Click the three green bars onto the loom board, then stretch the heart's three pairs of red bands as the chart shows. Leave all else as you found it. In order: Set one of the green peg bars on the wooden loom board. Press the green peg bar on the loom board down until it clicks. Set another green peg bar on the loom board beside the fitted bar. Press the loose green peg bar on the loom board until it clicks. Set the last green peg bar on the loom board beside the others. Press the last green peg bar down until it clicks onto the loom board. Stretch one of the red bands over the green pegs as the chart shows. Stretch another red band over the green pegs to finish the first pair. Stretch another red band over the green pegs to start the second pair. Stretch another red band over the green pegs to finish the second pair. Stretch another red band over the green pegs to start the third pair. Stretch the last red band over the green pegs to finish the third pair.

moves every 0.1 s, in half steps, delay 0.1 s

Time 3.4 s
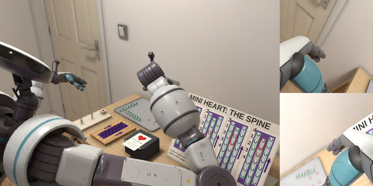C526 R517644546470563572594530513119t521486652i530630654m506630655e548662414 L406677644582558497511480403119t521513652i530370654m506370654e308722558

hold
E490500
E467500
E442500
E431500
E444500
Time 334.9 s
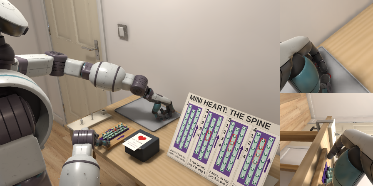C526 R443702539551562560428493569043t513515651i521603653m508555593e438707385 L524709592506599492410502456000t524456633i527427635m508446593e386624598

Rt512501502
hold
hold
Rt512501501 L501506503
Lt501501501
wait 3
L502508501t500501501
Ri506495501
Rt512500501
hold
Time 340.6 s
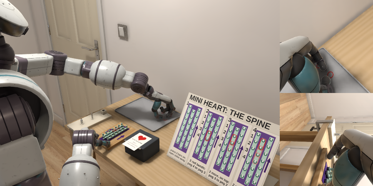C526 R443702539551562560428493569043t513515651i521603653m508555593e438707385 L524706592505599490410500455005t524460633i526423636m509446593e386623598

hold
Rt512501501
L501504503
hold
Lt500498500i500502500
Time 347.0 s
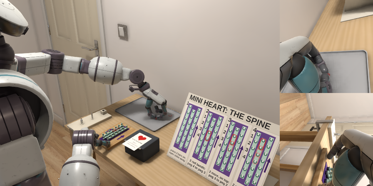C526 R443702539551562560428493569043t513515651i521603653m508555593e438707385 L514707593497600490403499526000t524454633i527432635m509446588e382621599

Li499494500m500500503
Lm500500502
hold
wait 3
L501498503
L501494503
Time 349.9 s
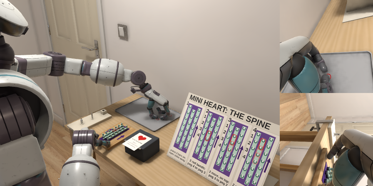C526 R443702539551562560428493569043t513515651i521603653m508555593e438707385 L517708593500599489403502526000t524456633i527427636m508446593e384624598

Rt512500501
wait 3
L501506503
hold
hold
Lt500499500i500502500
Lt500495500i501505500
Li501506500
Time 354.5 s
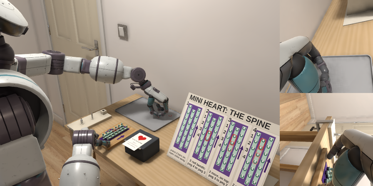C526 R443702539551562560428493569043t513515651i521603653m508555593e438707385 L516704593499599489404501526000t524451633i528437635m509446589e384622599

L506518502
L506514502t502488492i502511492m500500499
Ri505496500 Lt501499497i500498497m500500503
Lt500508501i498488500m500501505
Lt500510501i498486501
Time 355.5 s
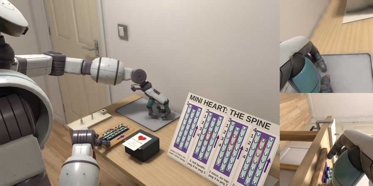C526 R443702539551562560428493569043t513515652i521603653m508555593e437707385 L517706593498599489404501526005t524461633i526423635m509446593e385624598

hold
Rt513500500 L501500503
Rt512500500i505496501 L501496503
L501496503
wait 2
L506502513501500503500t500499500i500502500
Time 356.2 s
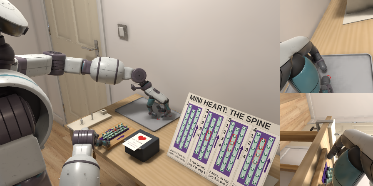C526 R443702539551562560428493569043t513515651i521603653m508555593e438707385 L517705593498599489404501526005t524460633i526423635m509446593e384623598

L507500522t500496500i500504500
L507500517t501496498i501504498m500500499
Lt500499500i500501500m500500501
Rt512501502 L501504503502500501500t500501500i500501500
Lt500496498i501506498m500500498
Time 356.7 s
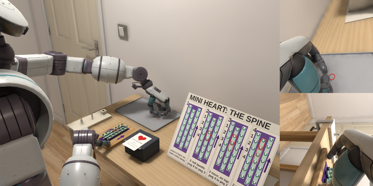C526 R443702539551562560427493568043t513515651i521603653m508555593e438707385 L517705596497599490404500526000t524457632i527427634m509446592e386623598

Lt500500501i500501500m500499500
Lt500498500i500501500
L501504503498500499500t500501502i500497502m500500501
L503510497497500497500i500499501
L503518492498500495500e496506501
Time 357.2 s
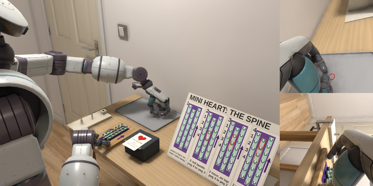C526 R443702539551562560428493569043t513516652i521603653m508555593e437707385 L517705596497599490404500526000t524456633i527428635m509445593e386623598

L502520494
L502514501
Rt512500500 L502514501
L501514503
L501510503
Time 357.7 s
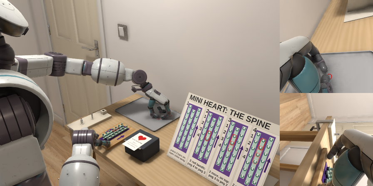C526 R443702539551562560428493569043t513515652i521603653m508555593e437707385 L518708594499599489404502526000t524457634i527428635m509446593e386625598

hold
hold
L501506503t499500499
hold
L502506501
hold
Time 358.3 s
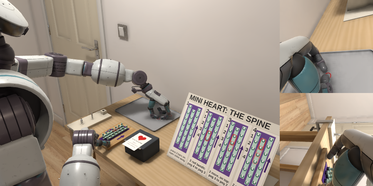C526 R443702539551562560427493568043t513515651i521603653m508555593e438707385 L518709594499599489404502526000t524457633i527428635m509446593e386625598

Ri505496500
Rt512501501 Lt500499500
Rt512501502
L501506503t500499501
Ri505496501
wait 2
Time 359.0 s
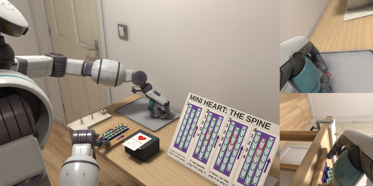C526 R443702539551562559428494569043t513515652i521603653m508555593e437707385 L518709594499599489404502526000t524456633i527428635m509446593e386625598

Lt500499500i500501500
Lt500496500i500505500
hold
Rt511500501 Lt500499500i501505500
Lt500501500i501505500
Ri505496501 Li501505499
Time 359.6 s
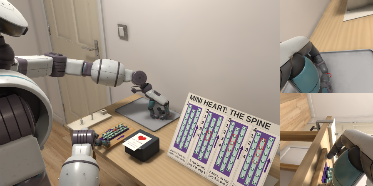C526 R443702539551562560428493569043t513515652i521603653m508555593e437707385 L517709594499599489404502526000t524455633i528433636m509446593e386625598

Li500505499
Rt511500500 Lt501494498i501504498m500500499
Lt502486494i502509494m500500496
L501508503t502480490i503514489
Rt511500501 Lt502481491i503514490m500500496
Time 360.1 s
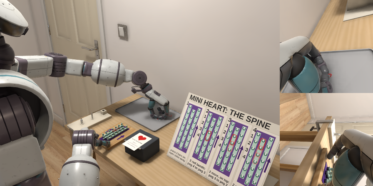C526 R443702539551562560428493569043t513515651i521603653m508555593e438707385 L518709594499599489404502526000t525453633i529438634m509446590e386625598

L504506501m500500496
Lm500500496
Lm500500496
Lt502482491i503515490m500500496
Lm500500496
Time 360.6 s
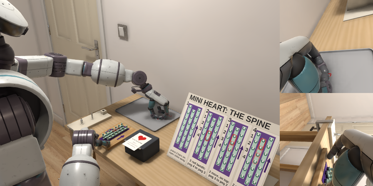C526 R443702539551562560428493569043t513515651i521603653m508555593e438707385 L518709594499599489404502526000t525452633i528438634m509446584e386625598

Rt511501501 Lm500500496
L501504503m500499497
L504498501t501486494i502511493m500499498
L504492501t501490495i502508495
L504482501t501492496i501507496m500499499
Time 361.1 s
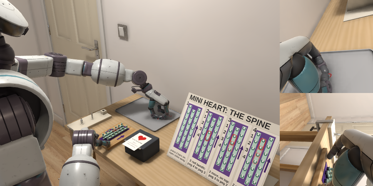C526 R443702539551562560428493569043t513515651i521603653m508555593e438707385 L518708594499599489404502526000t525452633i528438635m509445579e386625598

L501474503t501493497i501506497
L501480503t500494497i501505497
Lt500495498i501504498
L501502503m500501501
Lt500496498i500503498m500501502
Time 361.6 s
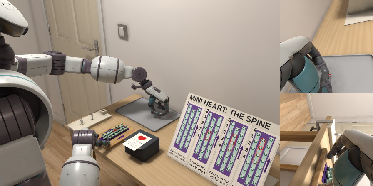C526 R443702539551562560428493569043t513515651i521603653m508555593e438707385 L518704594499599489404502526000t524452634i528437635m509444578e385623598

hold
Lm500500503
Ri505496500
Lm500500503
hold
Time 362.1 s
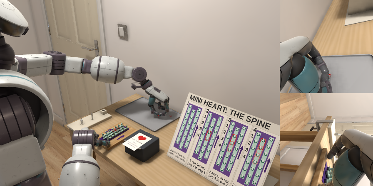C526 R443702539551562560428493569043t513515651i521603653m508555593e438707385 L518704594499599489404502526000t524452634i528437635m509445582e385623598

hold
L486480493500504500500
L469460481500508500500t500497498m500501501
Ri505495501 L447454469501510498500e443470518
L432468458501512498500e430472518
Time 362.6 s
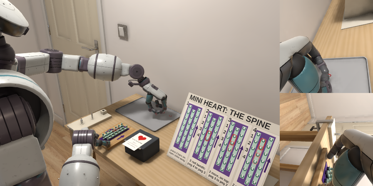C526 R443702539551562560428493569043t513515651i521604653m508555593e437707385 L513698591499599490405502530000t524453634i528437635m509445584e381621600

L425482455501512498500m500500501e425482514
L421498452498512499500e427490509
L421504452498512499500e428490505
L421502452500512500500e429490503
Rt511501502 L420504449500514500500e430492501
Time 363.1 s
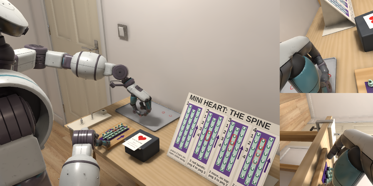C526 R443702539551562560428493569043t513515651i521603653m508555593e438707385 L492694578501600492409504540000t524453634i528437635m509446585e361615604

L420506449499514497500e433490498
Ri505495501 L423504452499512497500
L428504456500510500500
L442506465499508502500
L462502476498506499500
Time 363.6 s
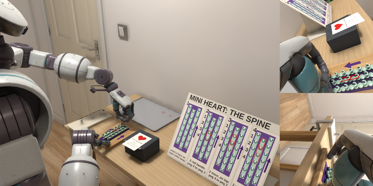C526 R443702539551562560428493569043t513515652i521603653m508555593e437707385 L471694565502600493413505550000t524453634i528437635m509446585e342612603

L482504490498504499500
Rt511500501
Rt511500500 L501504503
hold
Rt511499500 L501502503499500502500
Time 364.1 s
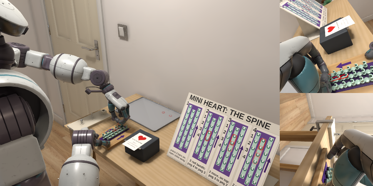C526 R443702539551562560428493569043t513515652i521603653m508555593e437707385 L467694562503600493415506552000t524453634i528437635m509446585e338612603

hold
hold
hold
L510506497
L515512493
L510520495
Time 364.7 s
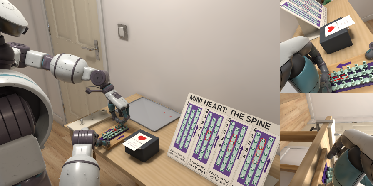C526 R443702539551562560428493569043t513515651i521603653m508555593e438707385 L468694562502600493415506552000t524453634i528437635m509446585e339612603

Rt511501501 L504526501
Ri505496500 L498522506
L498516506
L492510510
L489506513
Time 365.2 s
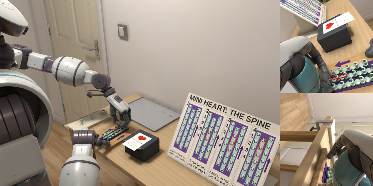C526 R443702539551562560428493569043t513515651i521603653m508555593e438707385 L468699561502600493415506552000t524453634i528437635m509446585e340614603

L486502516t500497499e489488501
Rt511501502 L486502516
L488502517
L488504515
Ri505495501 L491504514
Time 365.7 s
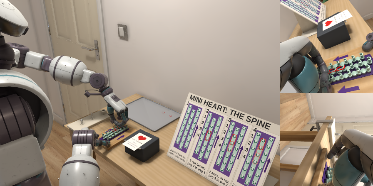C526 R443702539551562560428493569043t513516651i521604653m508555593e437707385 L465699565502600493415505552000t524453634i528437635m509446585e337612602

L492504512
hold
hold
hold
Rt511500500 L501502504
Lt501496498m500500501
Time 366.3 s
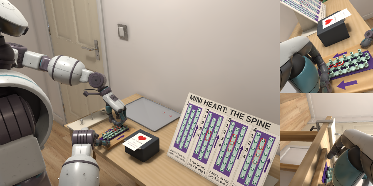C526 R443702538551562560428493569043t513516652i521603653m508555593e437707385 L463700567502600493415505552000t524453634i528437635m509446585e335612602

Ri505495501 L500502500500502500500t501494497i501506497m500500499
Rt511500501 L500502494t501491496i502508495m500499497
L499500489m500500496
L501500485m500500496
L501500485m500499497
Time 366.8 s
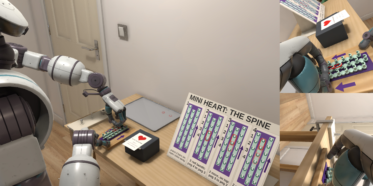C526 R443702539551562560428493569043t513515651i521603653m508555593e438707385 L462699565502600493415505552000t525452634i530437635m509445582e335612602

L501500485
L501498485m500499499
L501498484m500500499
L503498484
L503498486
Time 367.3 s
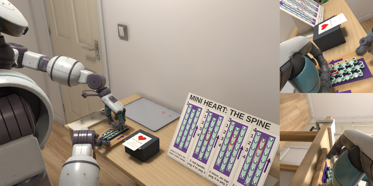C526 R443702539551562560428493569043t513515651i521603653m508555593e438707385 L462698560502600493415505552000t525452634i530437635m509444579e335612602

L501500485
L499502485
L498504487i500508495
Ri505496500 L496504488
L495506490t500490495i500509494
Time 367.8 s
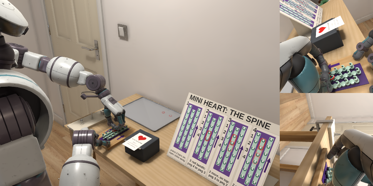C526 R443702539551562560428493569043t513515651i521603653m508555593e438707385 L462698556502600493415506552000t525452634i530437635m509444579e335612602

L496508492t501489494i501511493
Ri505496501 L498508495t501487493i501512492
Rt512501501 Lt501485492i502514491
L500504500t502484491i503515490
Lt503482489i504517488
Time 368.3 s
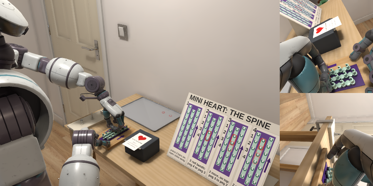C526 R443702539551562560428493569043t513515651i521603653m508555593e437707385 L461699554502600493415506552000t524451634i528437635m509444579e335613602

hold
L501502503
hold
L499502504
L496502507
L493502508
L492502510499498502500
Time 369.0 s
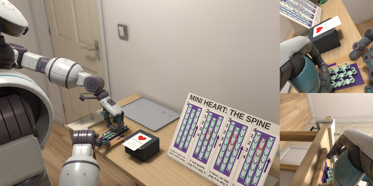C526 R443702539551562560428493569043t513515651i521603653m508555593e438707385 L460699555502600493415506553000t524451633i528437635m509444579e334613602

L492502510501492503500
L492500512500484500500
L492500512500478500500
L492502512500474500500
L494504511500470500500
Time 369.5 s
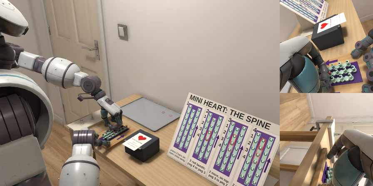C526 R443702539551562560428493569043t513515651i521603653m508555593e438707385 L458699557502600493409505541000t524451633i528437635m509444579e330611601

L494504511500464500500
L497502509500462500500e482496496
Rt512501502 L499502510502464501500
L499502508502464501500
L499502508500462500500
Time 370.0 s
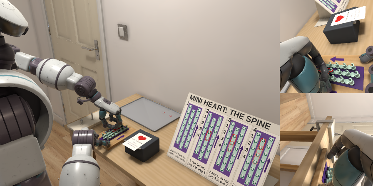C526 R443702538551562560428493569043t513516651i521603653m508555593e438707385 L457699559504600494401504509000t524451633i528437635m509444579e326611600

L500502506500462500500
Rt512500501 L502502507502464501500
L502502505502464501500
L501502504502462501500
Rt512499500 L502502505502462501500
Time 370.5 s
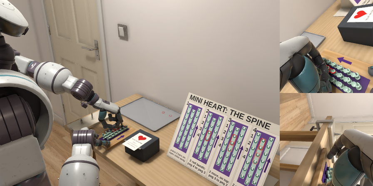C526 R443702538551562560428493569043t513516652i521603653m508555593e437707385 L457699560506600496403504475000t524451633i528437635m509444579e325615599

Ri505495500 L502502505502464501500
L502502505503464499500
L501502504502462501500e525522500
L501502503500462500500
L503502503502466501500
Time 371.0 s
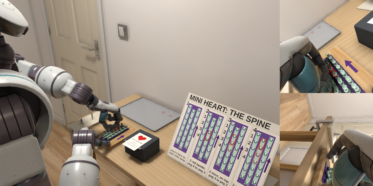C526 R443702539551562560428493569043t513515651i521603653m508555593e438707385 L458699560507600498418505443000t524451633i528437635m509444579e329621599

L501504503501478503500
hold
Ri505495501 Lt503484491i504515490
Lt502488494i503512493m500499499
Lt501492496i502508495
Rt512501501 L503504503500498500500m500500499
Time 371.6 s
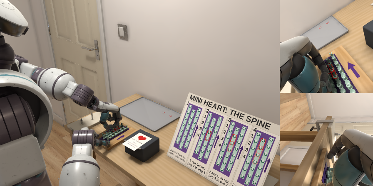C526 R443702539551562560428493569043t513515651i521603653m508555593e438707385 L458699561507600499426505433000t524451633i528437635m509444578e333625598

L505504504499496502500
L509506505499492502500m500501500
Rt512501502 L511506506499488502500t500491495i499509494m500500501
Lt500494497i499505496m500501504
L503506503500496500500t499500499i497497499m500502509
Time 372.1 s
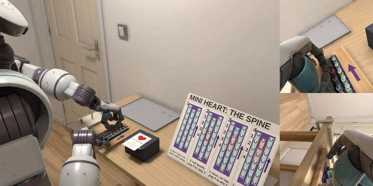C526 R443702539551562560428493569043t513515651i521603653m508555593e438707385 L459699561506600499430504428000t525451633i531437635m509444578e336627598

Lt499504500i496491500m500501508
Lt500506500i497490501m500501510
Lt500506501i497491501m499500507
Lt500505501i498494501
Rt511500500 Lt500504501i498496500
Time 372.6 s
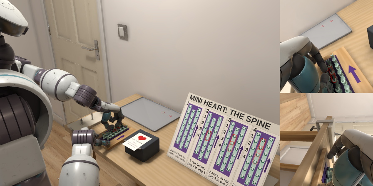C526 R443702539551562560428493569043t513516652i521603653m508555593e437707385 L459699561506600500432504427000t524455632i527428635m509446591e337627598

Li499498501
Lt500501501i499499500
Rt511500501 L503504503t500496500i500503499m500500499
L505504504t500492497i501507497m501500496
L509504505t501488495i502511495
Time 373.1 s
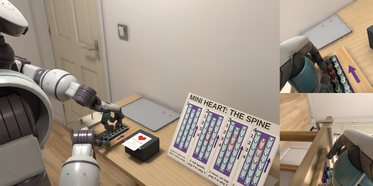C526 R443702539551562560428493569043t513515651i521603653m508555593e438707385 L459699561506600500431504427001t524457633i527425635m508446592e337627598

L511502506m500500496
L509498505t500506503i499495503m500500503
L507498504500504500500t499509504i498493504m500500503
L504498506500508500500t499510504i498493504
Lt500504501i500498501m500500502
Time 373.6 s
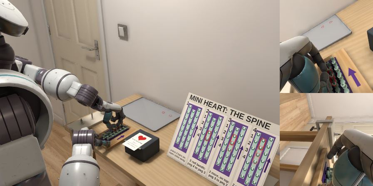C526 R443702539551562560428493569043t513515651i521603653m508555593e438707385 L461699562506600500431504428000t524453632i527428635m509446591e338628598

Lt500500501i500501500
Rt511501501i504496501 Lt500499500
Lt500499500
Lt500497500i500502500
Ri505496501 L502502505498500499500t500495500i501505500
L503502510i501505500
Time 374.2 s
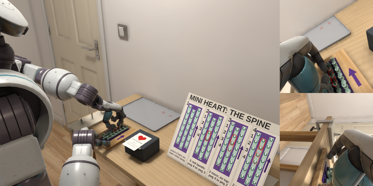C526 R443702538551562560428493569043t513515651i521603653m508555593e438707385 L461699562506600500429504430000t524456634i527427636m509446593e337627599

L503504510497500501500t500496500i501506500
L503504510t500496499i500505499
Lt500496500i500505499
L500504506t500495500i501505499
hold
